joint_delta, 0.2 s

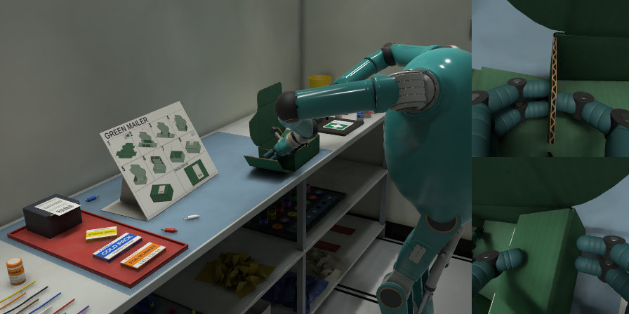R joints 84 59 -92 102 -127 25 -16, 561 -85 65, 51 50 -71, 33 -87 -37, 49, tips 0 -34 131, 12 32 132, -12 32 132. L joints 83 47 -98 106 -160 66 18, 565 128 23, 76 0 -66, 1 -100 1, 0, tips 0 8 128, 12 -7 130, -12 -7 131. Torso joints 478. Base. Camera -391 1674 709, 54 -77 -34, -82 -56 -4

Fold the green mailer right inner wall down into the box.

R483460535507398645582494t500500501i500496499m500494499 L494494496494488503505500t500485489i500513492m500514490 B500500500
